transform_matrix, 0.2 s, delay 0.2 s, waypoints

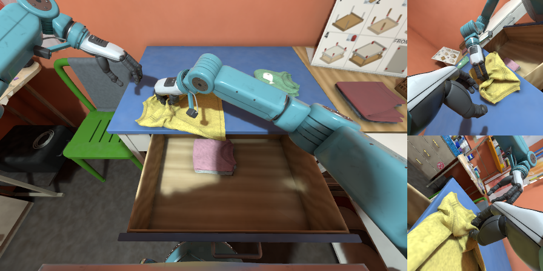R 618 122 817, 34 13 -93, 28 93 23, 0, tips 14 45 122, 23 56 125, 4 55 124. L 644 248 887, 1 -14 -99, -6 99 -14, 42, tips 15 -18 124, 22 -76 125, 4 -76 126. Base. Head 0 55. Camera 219 0 1180, 57 0 -82, 0 -100 0
right matrix: -0.899 0.280 0.337 0.618 0.339 0.931 0.131 0.122 -0.277 0.232 -0.932 0.817; gripper: 0.000; thumb: 0.014 0.045 0.122; index: 0.023 0.056 0.125; middle: 0.004 0.055 0.124
left matrix: -0.998 -0.061 0.011 0.644 -0.062 0.988 -0.140 0.248 -0.002 -0.140 -0.990 0.887; gripper: 0.042; thumb: 0.015 -0.018 0.124; index: 0.022 -0.076 0.125; middle: 0.004 -0.076 0.126
base: 0.000 0.000 0.000
head: -0.001 0.959

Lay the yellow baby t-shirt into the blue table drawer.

right matrix: -0.900 0.276 0.338 0.619 0.336 0.932 0.132 0.122 -0.278 0.233 -0.932 0.814; thumb: 0.019 0.071 0.108; index: 0.019 0.035 0.115; middle: 0.005 0.047 0.120
left matrix: -0.998 -0.061 0.010 0.644 -0.062 0.988 -0.140 0.248 -0.002 -0.141 -0.990 0.887; gripper: 0.043; index: 0.021 -0.076 0.125
head: -0.015 0.956
